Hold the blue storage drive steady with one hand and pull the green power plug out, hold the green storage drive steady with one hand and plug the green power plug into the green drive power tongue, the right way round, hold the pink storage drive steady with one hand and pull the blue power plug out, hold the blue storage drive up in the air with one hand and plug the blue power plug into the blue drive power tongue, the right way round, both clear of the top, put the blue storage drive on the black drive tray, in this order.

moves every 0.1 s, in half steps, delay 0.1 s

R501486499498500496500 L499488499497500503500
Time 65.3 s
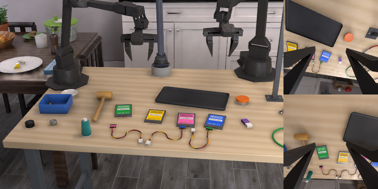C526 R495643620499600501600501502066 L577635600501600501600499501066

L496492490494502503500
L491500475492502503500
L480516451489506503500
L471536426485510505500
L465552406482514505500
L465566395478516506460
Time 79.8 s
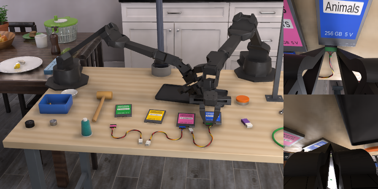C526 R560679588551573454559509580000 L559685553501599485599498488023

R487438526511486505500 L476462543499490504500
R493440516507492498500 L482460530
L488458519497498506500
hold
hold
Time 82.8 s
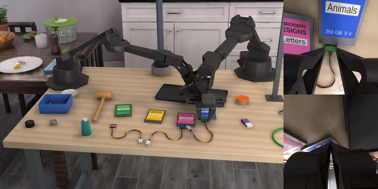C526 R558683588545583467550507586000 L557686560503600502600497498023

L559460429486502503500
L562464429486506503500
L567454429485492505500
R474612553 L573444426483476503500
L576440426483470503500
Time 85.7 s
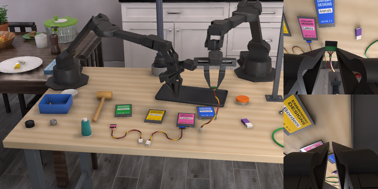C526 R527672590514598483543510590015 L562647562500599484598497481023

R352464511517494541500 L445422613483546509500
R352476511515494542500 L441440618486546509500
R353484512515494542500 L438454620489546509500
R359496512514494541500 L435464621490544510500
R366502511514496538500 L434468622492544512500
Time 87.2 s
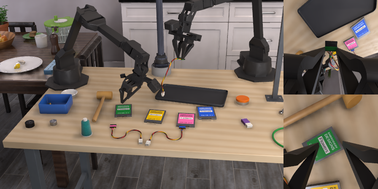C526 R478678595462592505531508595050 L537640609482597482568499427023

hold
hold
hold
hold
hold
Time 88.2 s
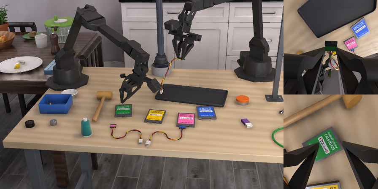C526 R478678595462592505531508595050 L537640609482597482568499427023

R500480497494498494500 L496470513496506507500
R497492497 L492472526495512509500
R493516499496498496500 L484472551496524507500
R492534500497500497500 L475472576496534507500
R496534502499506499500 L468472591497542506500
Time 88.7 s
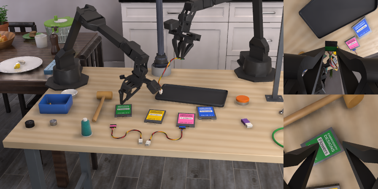C526 R477681596462593504530508595050 L536640613481597483563499422023

R499530501500514500500 L460472597499546507500
R506518503500522500500 L441480585499542507500
R513506501500530497500 L418488569499536507500
R517504505503536497500 L394498548497528509500
R524504509503538497500 L382514531499522507500
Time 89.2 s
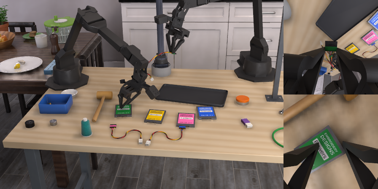C526 R477685596463593508542509590051 L526640630476596489538499408023

R527504512503544497500 L387532514499514504500
R530504512503548497500 L397552501500508500500
R529504511503550497500 L416574492501500493500
R530504509503550497500 L435592488504496487500
R528504508503550497500 L457604487505494480500
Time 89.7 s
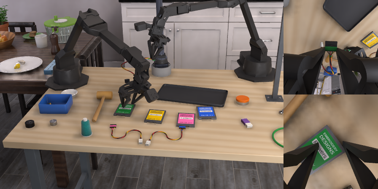C526 R481685598468593519568509573051 L506652632478597492531499405023

R528504508501550496500 L474610487506494476500
R530504506501550496500 L487608488508494474500
R530504506500550494500 L491602489508494474500
R531504505500548497500 L493580487505494483500
R530502503498550496500 L493560490504496490500
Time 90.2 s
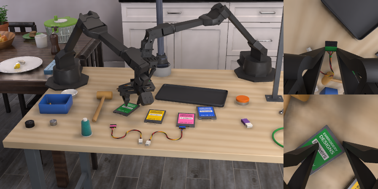C526 R485686598477593529589508545051 L502677630497600497535498406023

R528494502500550494500 L494536492
R526484502498550493500 L497520494500498500515
R524482501497550492500 L497504497
R523482502496548493500 L497494497
R521482501496548493500 L493466496499500507500
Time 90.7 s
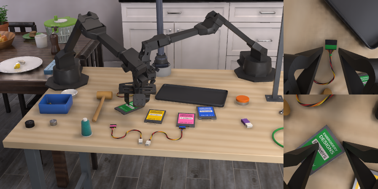C526 R489686599489593534599507511051 L503686630502600499536498407038

R520482499498548493500 L487438493496500510500
R520482497498550493500 L487420493497500511500
R518482495497550494500 L486408492
R515482495497548494500 L487408493
R513482495497546494500 L489416495
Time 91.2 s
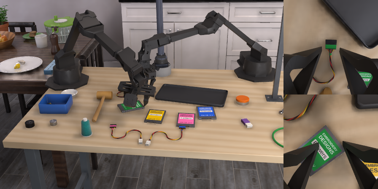C526 R492686599502593535597506477051 L503682630502600499536499407038

R510482496497538494500 L489428495
R508482494497528494500
R507482496496516496500
hold
hold
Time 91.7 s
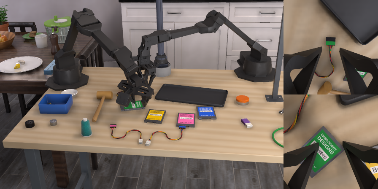C526 R493686599510593534590506457051 L502679630502600499536499407038

R507484498497506497500 L498450479495500517500
R507484501497508497500 L509450459492500526500
R506482497496514496500 L522446424487498537500
R504478493496520496500 L534440392484496546500
R503470489497518494500 L541432373483494553500
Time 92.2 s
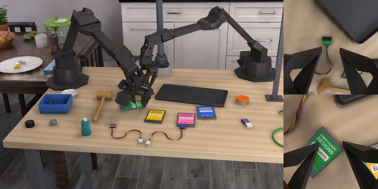C526 R493686599512594533588506453050 L505678624492600496535499406038

R501462487496514496500 L545430366480494556500
R498454496493510496500 L543428367482494557500
R496446513489510497500 L539430374480494556500
R491444541484516499500 L533432393483496550500
R489448570480522503500 L525438416486494541500
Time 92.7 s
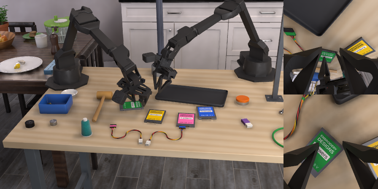C526 R492683599514594531583506445050 L514673599461591486537501407038

R491454588478526506500 L513444449489496529500
R494458594475528509496
R501464589473530511500
R511470582473532511500
R526480571475532512500
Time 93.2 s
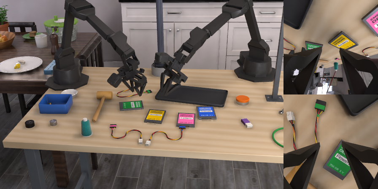C526 R489679617510598516569505427046 L518670590451585482539503408038

R543488563475532512500
R555492555478530512500
R565492548478528512500
R562494534482522508500
R550494523486516506500
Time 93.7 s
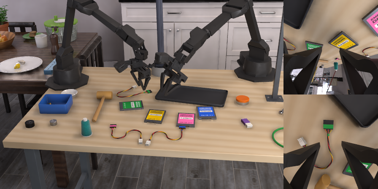C526 R497679630500600500549500413046 L518670590451585482539503408038

R534492510
hold
hold
hold
R507504498
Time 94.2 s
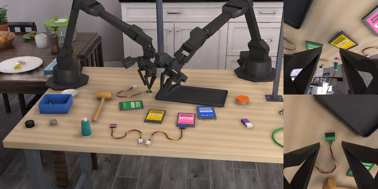C526 R502680632497600496545498411046 L518670590451585482539503408038

R504518501500502497500
R504530501
R502532504
R501524501
R501514501
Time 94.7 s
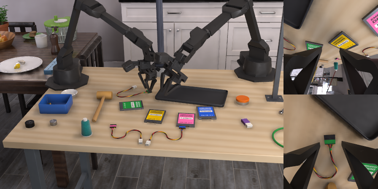C526 R502685632497600496544498410046 L518670590451585482539503408038

hold
hold
hold
R504496501499500499460
R504496501499500499460
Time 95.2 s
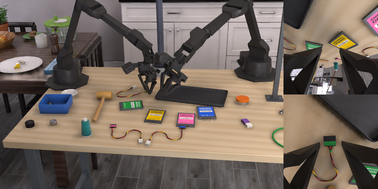C526 R502686632498600496544498410043 L518670590451585482539503408038

R504496501499500499460
R504494501500500497466
R503494500
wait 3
R507472496498500496500 L491456497
R511450491496500493500 L490456499495502509495
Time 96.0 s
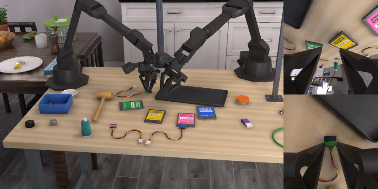C526 R502686632498600496544498410023 L518670590451585482539503408038

R508420491496502496500
R507386487491502497500 L490456499495502509492
R495358485490504502500
R484342482489506506500 L491458497496500507496
R471338475490506510500
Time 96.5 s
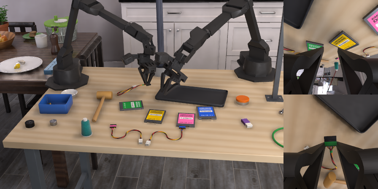C526 R500671631492600494542498409023 L518670591450585483538503408026

R458338466490508510500 L493458496496500507496
R445348453490510510500
R433358439490510510500 L491456495495500509496
R420382430492512509500
R409410422493514507500 L490460496493500507496
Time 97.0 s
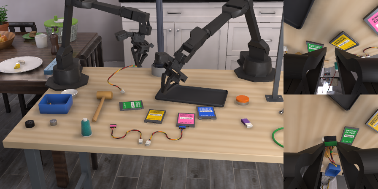C526 R488647623480597491538499407023 L518670591451585483538503407018

R403442413493518502500 L482472496494498506500
R404466406494520497500 L469486501496496504496
R406502410496518493500 L449494507497492503500
R414534419498516490500 L433508516496490502500
R430570434500512486500 L421510522497488500500
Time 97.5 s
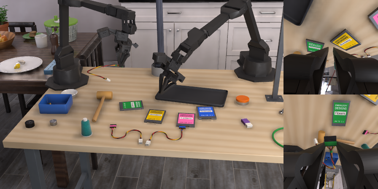C526 R470646605477597493526499404023 L513672592452585481542504410010

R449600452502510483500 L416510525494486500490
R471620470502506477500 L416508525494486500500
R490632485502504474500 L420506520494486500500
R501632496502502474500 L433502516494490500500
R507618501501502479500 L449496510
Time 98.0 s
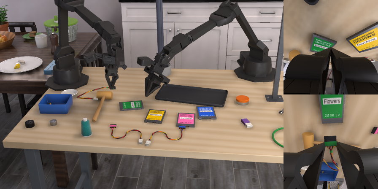C526 R463669599490599496522498402023 L498678597456586475552502415000

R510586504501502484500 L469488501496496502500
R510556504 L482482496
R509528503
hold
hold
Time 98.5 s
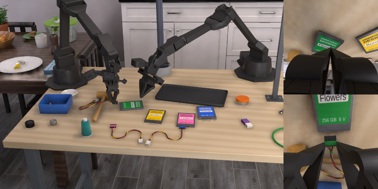C526 R465682600496600497521498402023 L495679598457587474553501415000

hold
hold
hold
hold
R501498501 L487488493497500506500
L483498492496500507500
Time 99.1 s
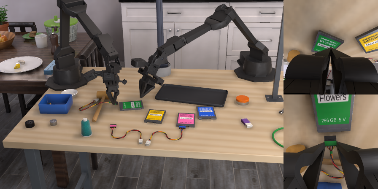C526 R465682600496600497521498402023 L495679598457587474553501415000

R501498501499498499500 L480510492
L480516492497500506500
L493510490499498504500
L510498490500498503500
R508494500500500497500 L528488485500498503500
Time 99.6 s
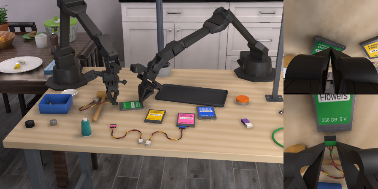C526 R465682600496600497521498402023 L494685597457587474554501416000

R514492500498500493500 L548484482499500501500
R531490496500500486500 L563484480
R547488495498502479500 L570484481499502501500
R559488496499504472500 L562484484
R565490495499504469500 L549486486500500503500
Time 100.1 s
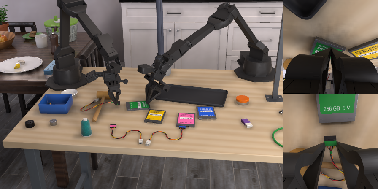C526 R469682600504600498520498402023 L504685596457587475551501414000

R559490496498504473500 L532486489
R545490496498504479500
R532490495
hold
hold
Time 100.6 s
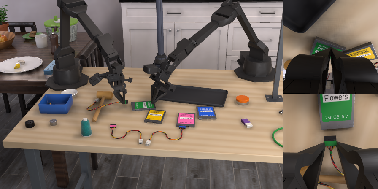C526 R476683601515599499517496402023 L507685596456586475551501414000

hold
hold
hold
hold
R512496490497498497500 L510504498501500499500
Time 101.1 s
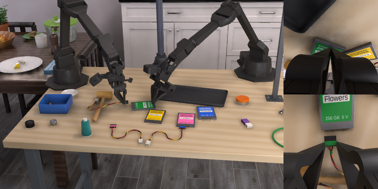C526 R476683601515599499517496401023 L507685596456586475551501414000

R515502487497496497500 L511518505503500494500
R517508485496496499500 L513522507
R517508485
R517502488
R515496490
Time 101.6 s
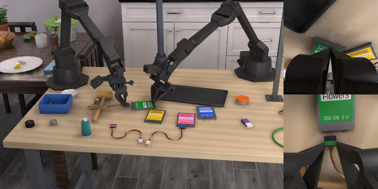C526 R477686600514599499519497402023 L507685596456586475551501414000

hold
hold
hold
hold
R514488491497500497500
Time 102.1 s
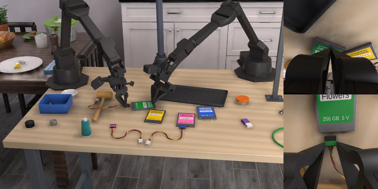C526 R477686600514599499519496402023 L507685596456586475551501414000

R515488493
R517488494
hold
hold
hold
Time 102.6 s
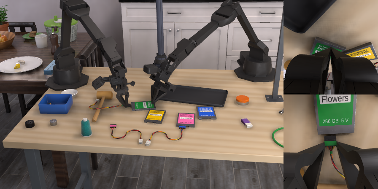C526 R478686600514599499519496402023 L507685596456586475551501414000

hold
R511490494
R514490494
R517490494
R518490495
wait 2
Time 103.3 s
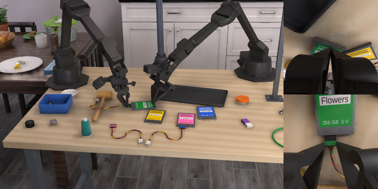C526 R478686600514599499519496402023 L507685596456586475551501414000

R528484502496496493500 L508528518506502494500
R544480509496494490500 L502534530506504494500
R564476520494490486500 L496542545507508493500
R583472529494486483500 L489548561507510490500
R597468537494484480500 L483554573507512490500
R607464544494484478500 L480558583510514490500
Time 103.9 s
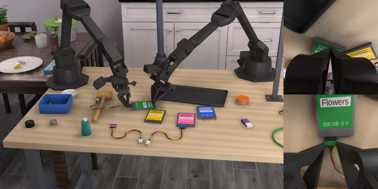C526 R480686600515599499520496402023 L507685596456586475551501414000

R609462545 L477558585
hold
L477558585510512490500
hold
hold
R574468529494488486500
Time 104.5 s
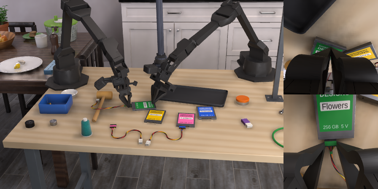C526 R481686599516599499520495402023 L507685596456586475550501414000

R550472514494492489500 L480558583
R530476503496496493500 L486552567508510491500
R514482494496500496500 L497546547507508490500
R504484490497500497500 L508542530505504491500
R500486486497502497500 L516538515505502491500
R498486484 L517536511
L519536509
L519538509505500491500
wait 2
R500486486 L514526508504500493500
R503484489497502497515 L510512507503500497500
R507484490497500497500 L501484501499500501500
R510482493 L494454497496500507500
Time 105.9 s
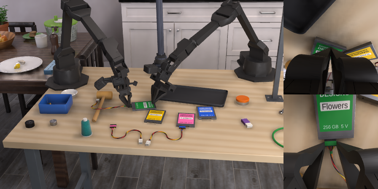C526 R481686599516599499520496402033 L507685596455586475550501413000

R514480494496498496500 L500438497
R513478493 L508424494496496507500
R511468491494498494500 L521406478497488506500
R512454487493498493500 L534400458500480506500
R522440482490492493500 L551420438504470498500
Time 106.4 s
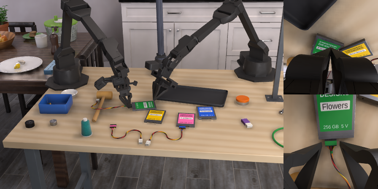C526 R481686600516599499520496402038 L510679596457587475554502416000

R538430478484486493500 L563442419508462494510
R557438474479476496500 L566450408510454493507
R574452474474466498500 L568452405510452493540
R587458472472460498500 L568460405510452493540
R591464471470460499500 L568470408511454491537
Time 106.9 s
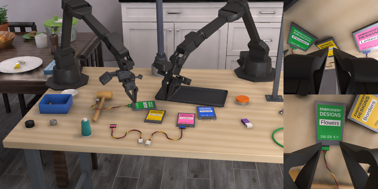C526 R490678596517598491536485408038 L524674580472592472577504436019

R594458468470460499500 L568476408511454491500
R590456469470456499500 L570480409511454491500
R567462476473444502500 L570484409511454491500
R541472483475428509500 L570488409511454491500
R519480488475408515500 L568494413511454491500
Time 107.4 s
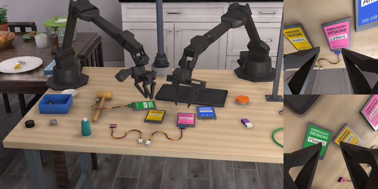C526 R504674592520596480566472430038 L538674563488596475594502465047

R511484491472392521500 L564496418511456491500
R508484494471382522500 L552496434507464493500
R508484494469378523500 L538494451504476496500
R508484494469374523500 L519488471500486500500
R508484494469374523500
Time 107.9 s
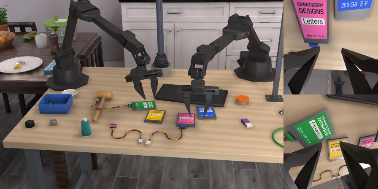C526 R504674591520596480598482510038 L549676551499598481599498488047

R508484494469374523500
R508484494469376523500 L496480493
R508484494471374525500 L496480493496500502500
R507484496471374525500
R507484496471374525500
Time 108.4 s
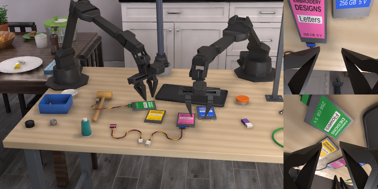C526 R504674591520596480550508586038 L549676551500598481599498489047

R508484494469376523500
R508484494469376523500
R508484494469376523494
R508484497471374525500
R508484497471374525483
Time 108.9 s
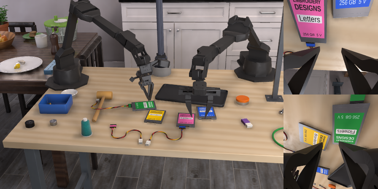C526 R504674591520596479458527587032 L549676551500598481599498489047

R508484497471376525500
R508484497472376523484
R508484497472376523500
R508484497472380523492
R507484496476398519500
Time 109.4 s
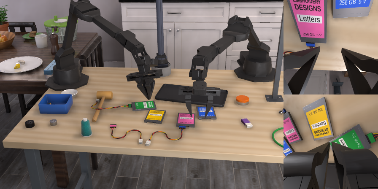C526 R504674591520596480403523513000 L549676551500598481599498489047

R515484493478418515500
R553484479475442509500
R599486462469460504500
R630490453463466501500
R642492452460464501500
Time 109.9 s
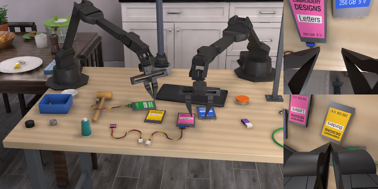C526 R515674586521594472406511468000 L549676551500598481599498489047

R633492450460462504500
R620492449463462504500
R598490455469470504500
R574486466476476502500
R546482478
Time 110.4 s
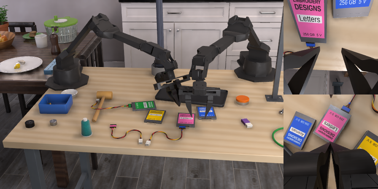C526 R536677579525587458416498445000 L549676551500598481599498489047

hold
R514476491494498497500
hold
hold
R510486490494500494500 L494480497
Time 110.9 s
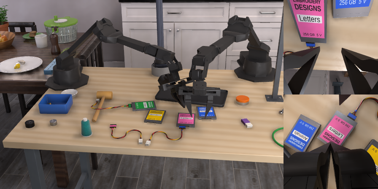C526 R538678577525586456418495443000 L549676551500598481599498489047

R514496483 L493480499
R514512480493502496500
R512520484
R514508508496500496500 L493480499
R521488539497496494500
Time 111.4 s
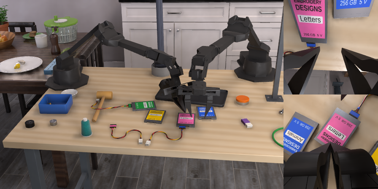C526 R539683576525586455417494444000 L549676551500598481599498489047

R520480566498494496500
R521476589 L494476497
R520478601 L487464505496502504500
R518478600 L478452512494502506500
R514478585498494496500 L464452524
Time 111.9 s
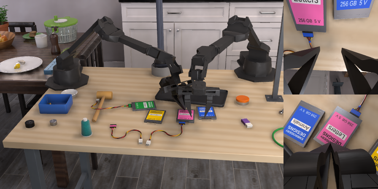C526 R540684588525586455418494443000 L549677552500598482599498488047

R510478565 L450456535
R508478544 L443460545
L440466548
L443484548494502503500
L449498545499502501500
